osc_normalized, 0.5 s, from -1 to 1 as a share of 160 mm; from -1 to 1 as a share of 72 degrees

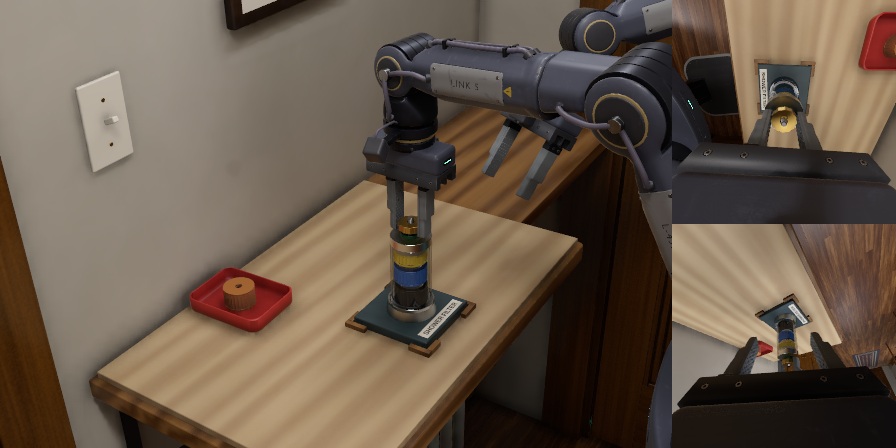R 421 -23 1054, 32 45 -84, -81 59 0, 72. L 513 108 1029, 0 0 -100, 98 -18 0, 33. Camera 92 1058 1627, 43 -76 -50, -88 -47 -5

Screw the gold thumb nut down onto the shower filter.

[0.000, 0.000, 0.000, 0.000, 0.000, 0.000, -0.31, -0.001, 0.001, -0.003, -0.002, 0.003, -0.801, 0.49]
